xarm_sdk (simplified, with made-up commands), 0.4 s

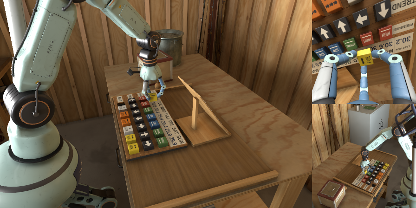R 395 185 102, 1 0 -100, 74 67 0, 40, tips 0 -28 147, 25 14 146, -24 14 147. Base. Camera 200 -645 586, 21 82 -53, 96 -27 -4
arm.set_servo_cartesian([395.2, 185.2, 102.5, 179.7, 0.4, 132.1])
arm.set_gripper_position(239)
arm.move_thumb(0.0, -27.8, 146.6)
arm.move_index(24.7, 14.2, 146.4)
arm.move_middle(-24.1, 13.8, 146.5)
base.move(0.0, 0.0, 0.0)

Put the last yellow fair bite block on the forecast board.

arm.set_servo_cartesian([349.8, 208.8, 102.3, 178.8, -0.1, 166.0])
arm.set_gripper_position(151)
arm.move_thumb(0.0, -25.4, 146.2)
arm.move_index(19.9, 11.5, 144.8)
arm.move_middle(-19.8, 11.3, 145.0)
base.move(-0.2, 0.0, 0.0)
